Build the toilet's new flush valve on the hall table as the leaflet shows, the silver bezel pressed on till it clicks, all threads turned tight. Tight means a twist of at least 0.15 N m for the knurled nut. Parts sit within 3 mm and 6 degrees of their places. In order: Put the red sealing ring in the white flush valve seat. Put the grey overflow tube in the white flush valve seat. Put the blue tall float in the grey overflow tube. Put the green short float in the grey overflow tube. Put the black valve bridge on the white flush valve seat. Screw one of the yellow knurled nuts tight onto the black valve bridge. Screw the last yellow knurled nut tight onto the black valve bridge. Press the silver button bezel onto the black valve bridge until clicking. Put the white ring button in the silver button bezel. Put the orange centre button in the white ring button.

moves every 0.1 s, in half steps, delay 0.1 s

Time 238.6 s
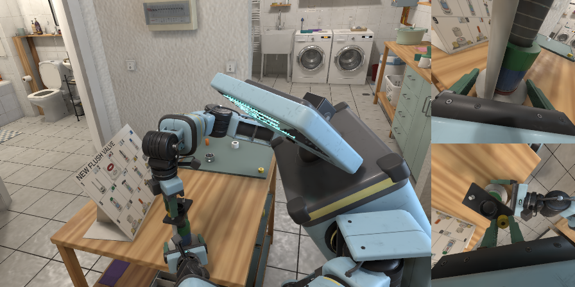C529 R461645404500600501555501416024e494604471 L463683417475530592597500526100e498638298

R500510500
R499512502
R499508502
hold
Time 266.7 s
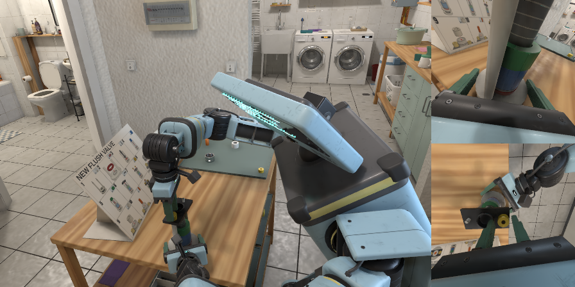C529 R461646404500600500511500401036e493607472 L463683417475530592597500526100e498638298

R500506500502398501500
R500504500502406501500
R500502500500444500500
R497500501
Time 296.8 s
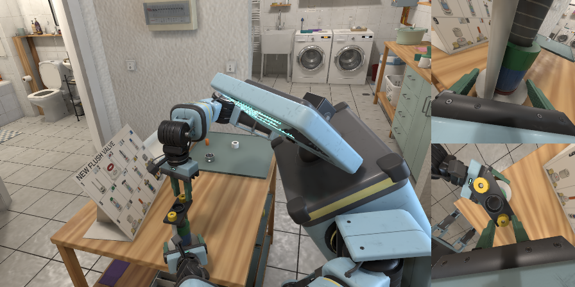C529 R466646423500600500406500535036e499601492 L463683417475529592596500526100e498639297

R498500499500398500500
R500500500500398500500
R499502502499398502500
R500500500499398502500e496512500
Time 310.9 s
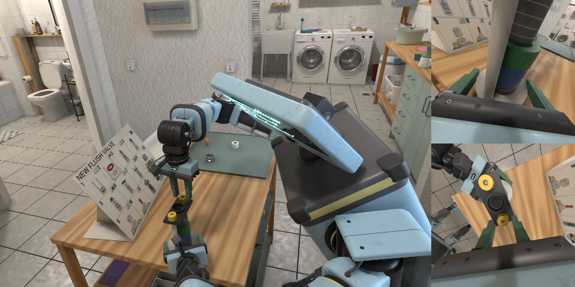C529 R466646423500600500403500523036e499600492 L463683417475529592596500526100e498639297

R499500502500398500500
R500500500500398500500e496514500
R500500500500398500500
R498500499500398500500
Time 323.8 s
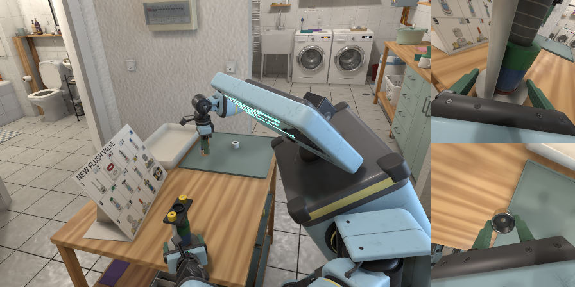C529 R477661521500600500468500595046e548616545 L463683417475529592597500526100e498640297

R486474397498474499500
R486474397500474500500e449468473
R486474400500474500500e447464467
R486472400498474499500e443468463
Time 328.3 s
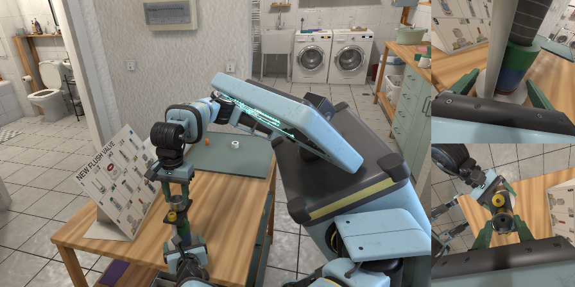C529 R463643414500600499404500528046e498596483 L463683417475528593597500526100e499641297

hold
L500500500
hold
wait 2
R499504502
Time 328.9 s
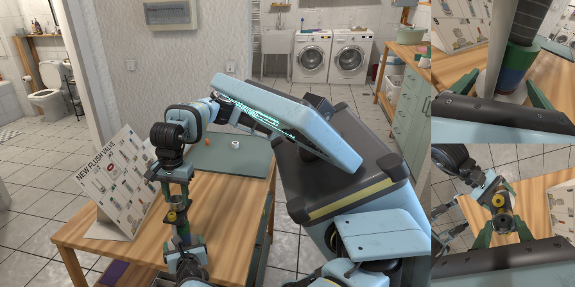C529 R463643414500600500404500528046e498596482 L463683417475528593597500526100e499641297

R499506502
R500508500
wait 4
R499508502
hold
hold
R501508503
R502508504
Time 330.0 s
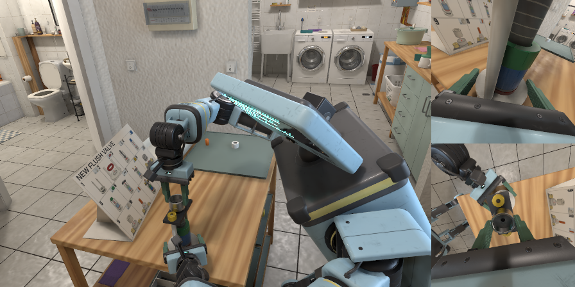C529 R463643414500600499404500528046e498596483 L463683417475528593596500526100e499641297

R502508501
R501506498
R500506500
R500508500
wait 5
R500510500
R500512500498502499500
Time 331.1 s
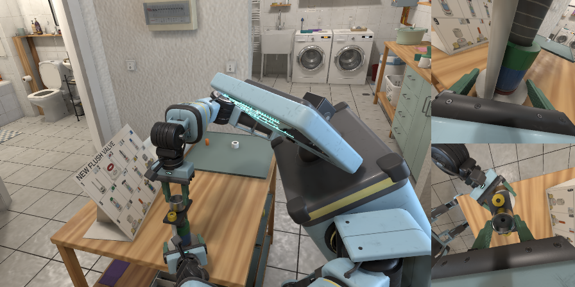C529 R463643414500600499404500528046e498596483 L463683417475528593597500526100e499641297

R500514500
hold
R499516497501500498500
R501516498498500499500
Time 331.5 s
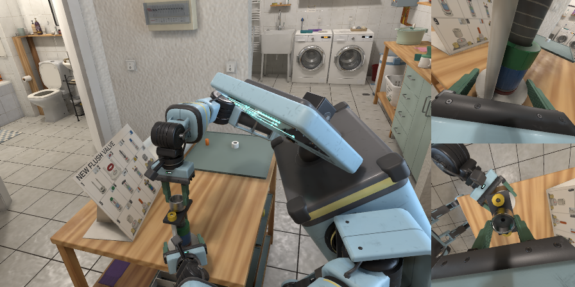C529 R463643414500600497404501529046e498596484 L463683417475528593597500526100e499641297

R500514500498500499500
R498514499
R499514497500498500500
R501514498498498499500
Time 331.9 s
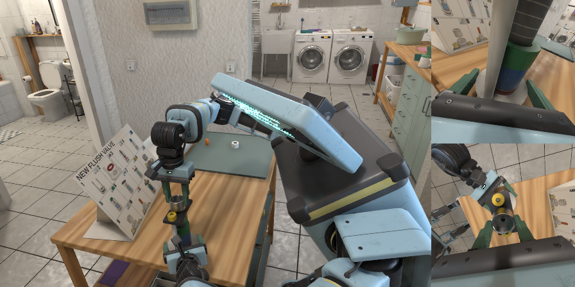C529 R464644414500600496404502528046e498597485 L463683417475528593597500526100e499641297

R500514500
R500514500499500497500
R499514497
R499514497500500500500
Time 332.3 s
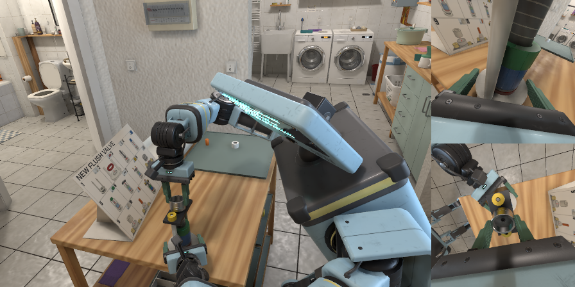C529 R464644414501600494404503528046e498598486 L463683417475528593597500526100e499641297

R501514498500500500500
R500514500498500499500
hold
R499514497498500499500
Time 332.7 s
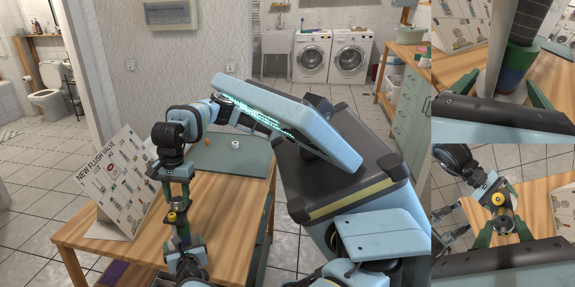C529 R464644415501600492404504528046e498598487 L463683417475529593597500526100e499641297

hold
hold
R499512497
R499510497
R499508497
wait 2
R499506497
hold
R501508498
R501510498
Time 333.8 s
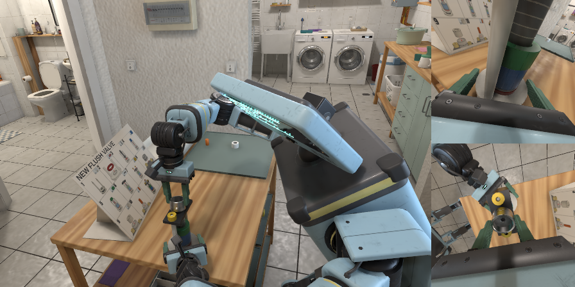C529 R464644415502600492404504528046e498598487 L463683417475529592597500526100e499641297

R501510498501500498500
R500500500500500500500
hold
hold
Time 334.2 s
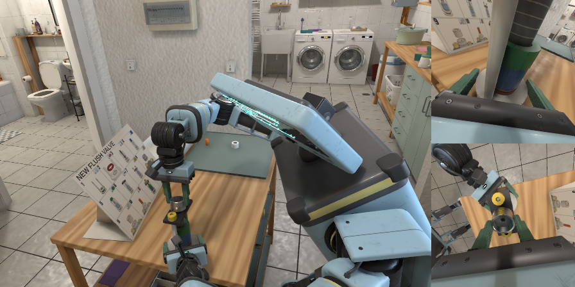C529 R464644415501600492404503528046e498598487 L463683417475529592597500526100e498640297

hold
hold
R500504500503500499500 L500504500500500500500
R500508500506500501500 L500508500
R499512502507500500500 L500510500
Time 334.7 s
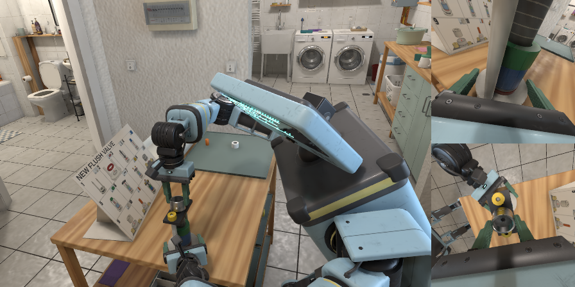C529 R464644415500600494404502528046e498598486 L463683417475528593597500526100e499641297

R499516502507500500500
R499520502510500499500
R498524503510500499500
hold
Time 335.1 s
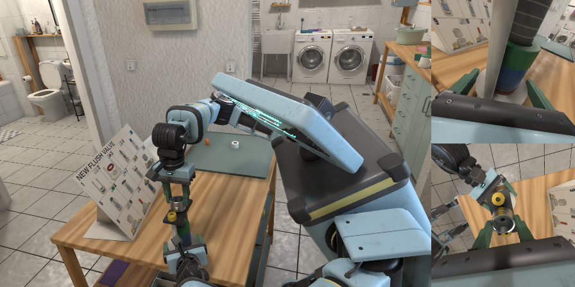C529 R464645415500600499404500528046e498597484 L463683417475528593597500526100e499641297

hold
hold
hold
R500522507
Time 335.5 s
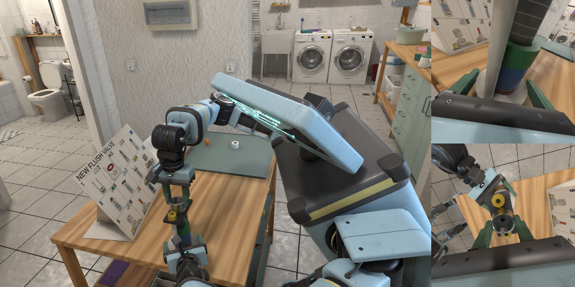C529 R464645414499600499404500527046e498597484 L463683417475528593597501526100e499641297

R500524507
R500524507
R500524507
R500524507
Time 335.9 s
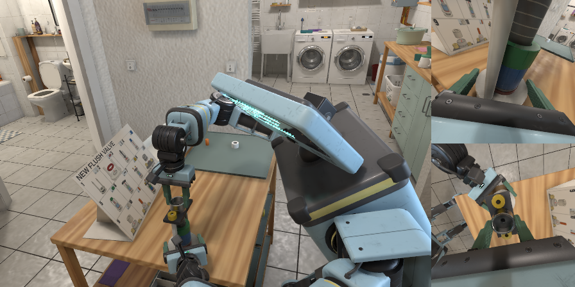C529 R464646414499600499404499527046e498597484 L463683417475528593597501526100e499642297

hold
R500524507502502497500
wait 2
R500518507
R501514506
R500508504
R501502503
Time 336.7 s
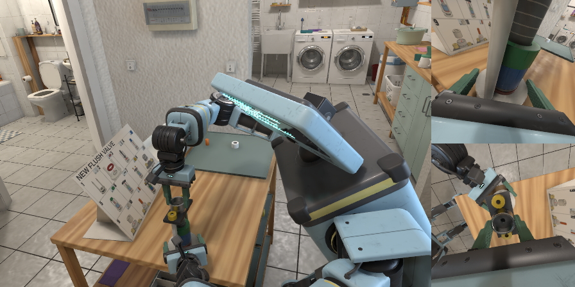C529 R464646414499600499404499528046e498597484 L463683417475528593597501526100e499642297

R501498503
R502492501
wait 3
R500500500500500500500 L500500500500500500500
hold
hold
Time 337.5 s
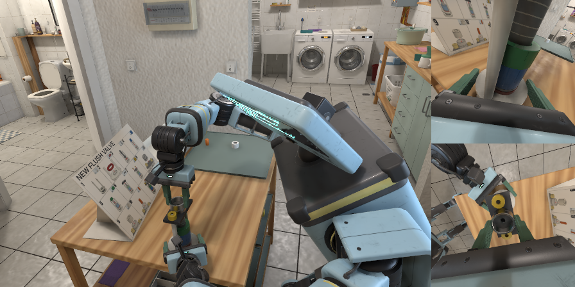C529 R464646414499600500404499528046e498597483 L463683418475527593597500526100e499642297

hold
R500500500500500500516 L500500500500500500511
hold
hold
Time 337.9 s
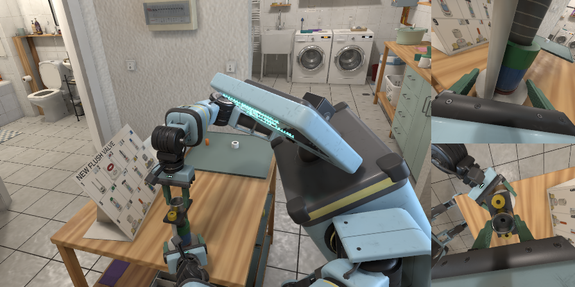C529 R463646414500600500404500528055e498597483 L463683418475527593597500526110e499642297

hold
R500494500 L500500496
R500478500 L503498488
R502462501 L506496478
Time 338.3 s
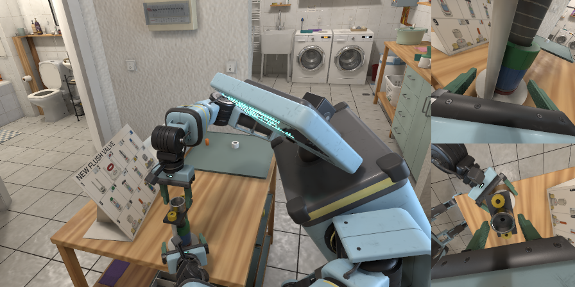C529 R463645414500600500404500528062e498596483 L463682417475527593597500526110e500642295

R505448508499504497500 L510494469
R509450527499510497500 L511490460
R518470563500520500500 L513482452
R526494591500528500500 L515470446
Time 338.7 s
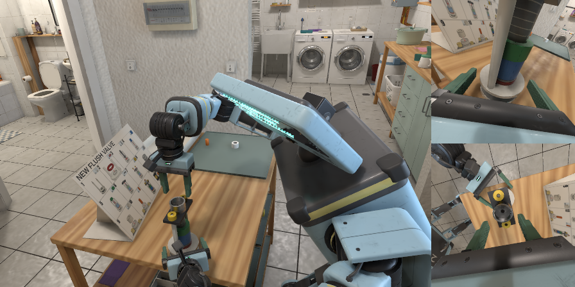C529 R465635418500600500406501533062e501593488 L465681409475527593597500526110e506642287

R529510605500532500500e539500597 L517448442
R530520603501534498500 L518432441
R531524602501534498500 L517422442499500497500
R530524603501534498500 L515420448
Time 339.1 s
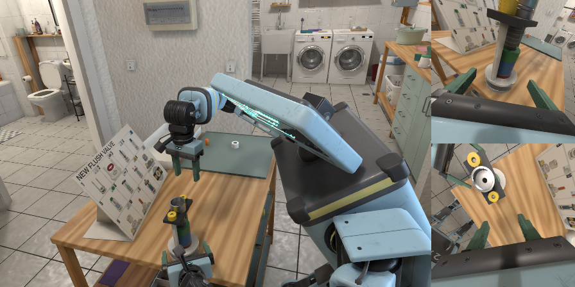C529 R471637441500600499416500555062e510595510 L469669396475528593597500526110e516634276

R531524606501534498500 L513424456
R531524606500534500500e566522580 L511436462
R530522603502534501500e570522574 L508448468
R530522603501534498500e570532569 L507458476
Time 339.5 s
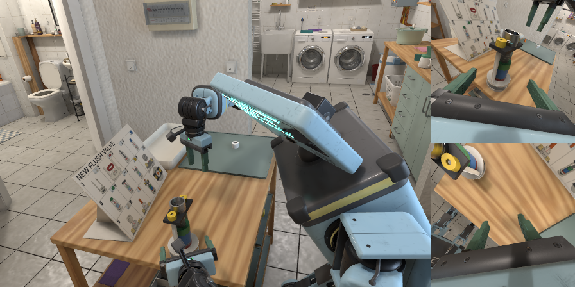C529 R478642464500600499433500575062e524600528 L472654387475529593597500526110e525628269

R530524603501534498500e572536563 L504468482
R530524603501534498500e574534555 L503478488
R530522603500534500500
R530524603500534500500
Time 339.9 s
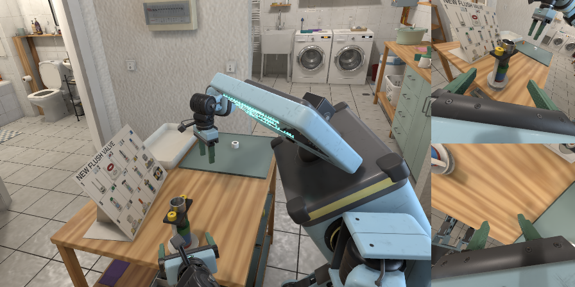C529 R485647486500600499455501589062e541608541 L473647383475528593597500526110e529626267

R529524605503532499500
R530524603503532499500
R530522603500534500500
R530522603500534500500
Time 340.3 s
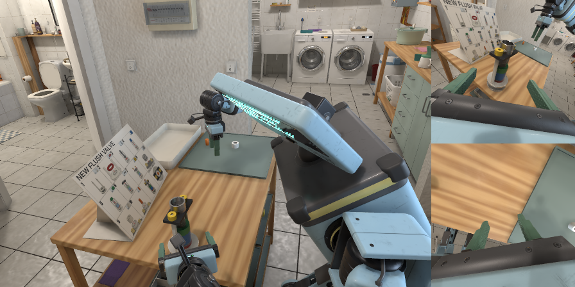C529 R492653509500600500479500598062e558618548 L473648383475528593597500526110e529627267

R530522603501534498500 L500500500497500501500
R530524603501534498500
R530524603502534501500 L500500500500500500500
R530522603502534501500
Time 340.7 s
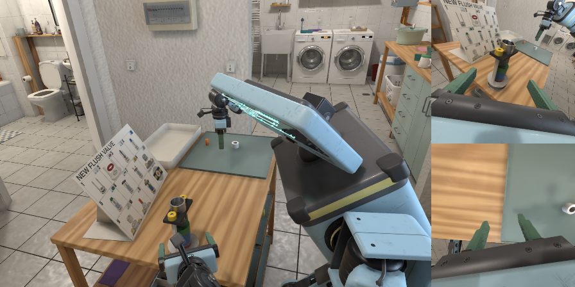C529 R499658531500600499505501600062e572626550 L473648383475529592597500526110e528626267

R530522603501534498500
R529524605501534498500
R529524605502534501500
R530522603502532501500e522516495
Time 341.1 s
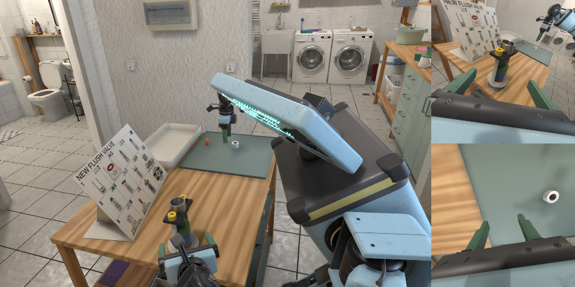C529 R505663554501600499530500595062e580629549 L473648383475529592597500526110e529626267

R530522603502532501500
R529524602502532501500
R526524596501532498500
R522526579501526498500
